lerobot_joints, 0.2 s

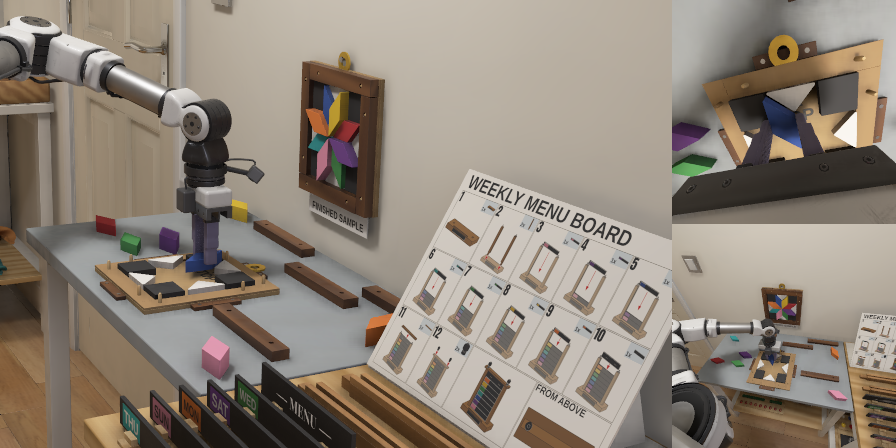R joints -68 96 103 119 91 76 118, 659 78 40, 0 1 -100, 21 -98 0, 33. Torso joints 589. Base. Camera 294 -1666 598, 31 91 -27, 95 -31 4
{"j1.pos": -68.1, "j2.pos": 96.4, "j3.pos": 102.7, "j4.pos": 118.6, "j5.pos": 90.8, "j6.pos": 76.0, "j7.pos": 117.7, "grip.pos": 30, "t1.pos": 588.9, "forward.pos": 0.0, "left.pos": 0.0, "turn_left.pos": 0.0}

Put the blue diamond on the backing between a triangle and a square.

{"j1.pos": -67.8, "j2.pos": 96.0, "j3.pos": 103.2, "j4.pos": 118.0, "j5.pos": 91.3, "j6.pos": 75.7, "j7.pos": 117.9, "grip.pos": 24, "t1.pos": 588.9, "forward.pos": 0.0, "left.pos": 0.0, "turn_left.pos": 0.0}
